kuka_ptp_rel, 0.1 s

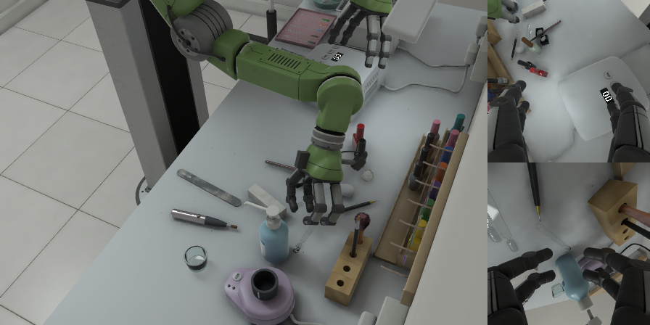R joints 6 10 17 63 -1 -104 71, 525 -385 802, 1 -56 -83, 72 -57 40, 42, tips 18 -29 132, 18 28 131, -18 28 131, -18 -28 131. L joints -11 5 24 86 148 148 103, 470 12 915, -10 -42 -90, -79 59 -19, 126, tips 18 74 147, 18 -74 147, -18 -74 147, -18 74 147. Torso joints 759. Camera 745 -928 1619, -37 56 -74, 88 47 -8

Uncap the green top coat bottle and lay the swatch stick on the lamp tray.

R: PTP_REL {A1 -0.12, A2 0.12, A3 0.03, A4 -0.42, A5 0.49, A6 -0.44, A7 -5.79}
R: GRIP(34.5)
R: SET_thumb({thumb_x 0.0, thumb_y 1.5, thumb_z -0.3})
R: SET_index({index_x 0.0, index_y 1.7, index_z 0.6})
R: SET_ring({ring_x 0.0, ring_y -1.7, ring_z 0.6})
